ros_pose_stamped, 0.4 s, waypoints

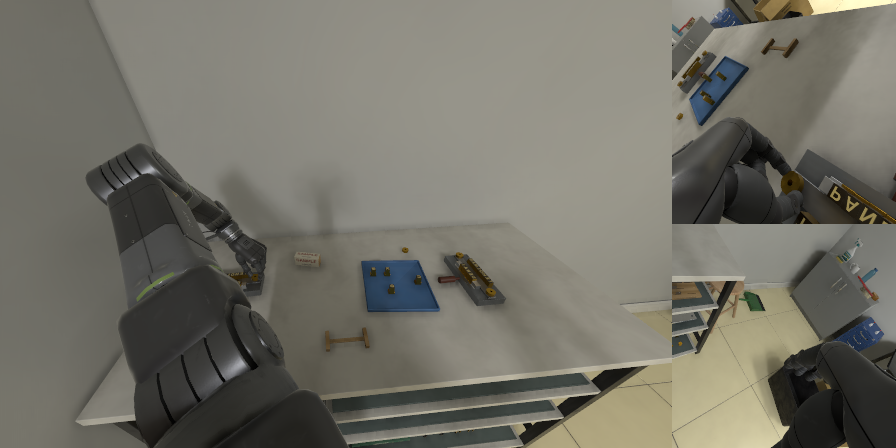R 319 -387 312, 1 0 -100, 100 0 1, 96, tips 15 -12 123, 21 106 124, 4 106 125, -13 107 122, -28 104 102. L 122 655 48, 0 0 -100, -57 82 0, 9, tips 16 -30 124, 15 -63 125, 6 -44 64, -9 -40 58, -21 -41 52. Base. Head 56 32. Camera 53 75 576, 47 70 -54, 82 -57 -2
right_pose: {position: {x: 0.3188, y: -0.3871, z: 0.3120}, orientation: {x: 0.706, y: 0.708, z: 0.002, w: 0.002}}
right_gripper: {position: 0.0960}
right_thumb: {thumb_x: 0.0150, thumb_y: -0.0120, thumb_z: 0.1231}
right_index: {index_x: 0.0211, index_y: 0.1057, index_z: 0.1242}
right_middle: {middle_x: 0.0040, middle_y: 0.1063, middle_z: 0.1253}
right_ring: {ring_x: -0.0125, ring_y: 0.1067, ring_z: 0.1216}
right_little: {little_x: -0.0282, little_y: 0.1044, little_z: 0.1022}
left_pose: {position: {x: 0.1218, y: 0.6548, z: 0.0481}, orientation: {x: -0.299, y: 0.954, z: 0.002, w: 0.001}}
left_gripper: {position: 0.0085}
left_thumb: {thumb_x: 0.0162, thumb_y: -0.0301, thumb_z: 0.1240}
left_index: {index_x: 0.0154, index_y: -0.0629, index_z: 0.1255}
left_middle: {middle_x: 0.0065, middle_y: -0.0443, middle_z: 0.0642}
left_ring: {ring_x: -0.0094, ring_y: -0.0405, ring_z: 0.0577}
left_little: {little_x: -0.0213, little_y: -0.0407, little_z: 0.0519}
base: {forward: 0.0000, left: 0.0000, turn_left: 0.000}
head: {pan: 0.969, tilt: 0.561}

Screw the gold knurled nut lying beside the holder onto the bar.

right_pose: {position: {x: 0.3184, y: -0.3871, z: 0.3121}, orientation: {x: 0.706, y: 0.708, z: 0.002, w: 0.003}}
left_pose: {position: {x: 0.1211, y: 0.6548, z: 0.0481}, orientation: {x: 0.158, y: 0.987, z: 0.001, w: -0.001}}
left_gripper: {position: 0.0000}
left_thumb: {thumb_x: 0.0156, thumb_y: -0.0463, thumb_z: 0.1192}
left_index: {index_x: 0.0183, index_y: -0.0452, index_z: 0.1194}
left_middle: {middle_x: 0.0065, middle_y: -0.0453, middle_z: 0.0630}
left_ring: {ring_x: -0.0104, ring_y: -0.0414, ring_z: 0.0569}
left_little: {little_x: -0.0213, little_y: -0.0415, little_z: 0.0510}
